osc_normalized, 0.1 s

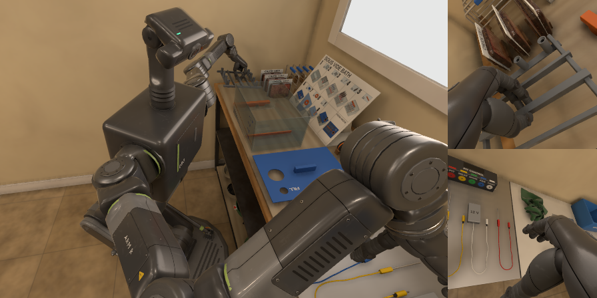R 568 -264 365, 0 0 -100, 100 0 0, 96, tips 15 -12 123, 21 106 124, 4 106 125, -13 107 122, -28 104 102. L 32 836 95, -9 -5 -99, -86 -50 10, 7, tips 15 -36 124, 24 -59 126, 7 -59 126, -9 -41 57, -21 -40 52. Base. Camera 356 -492 719, -21 72 -66, 95 31 4

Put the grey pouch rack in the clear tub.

[0.000, 0.000, 0.000, 0.000, 0.000, 0.000, -1.00, 0.000, 0.000, 0.000, 0.000, 0.000, 0.000, 0.000, 0.000, 0.000, 0.000, 0.000, 0.000, 0.000, 0.000, 0.000, 0.032, -0.040, 0.129, 0.000, 0.000, 0.000, 1.00, 0.000, 0.000, 0.000, 0.000, 0.000, 0.000, 0.000, 0.000, 0.000, 0.000, 0.000, 0.000, 0.000, 0.000, 0.000, 0.000, 0.000, 0.000]
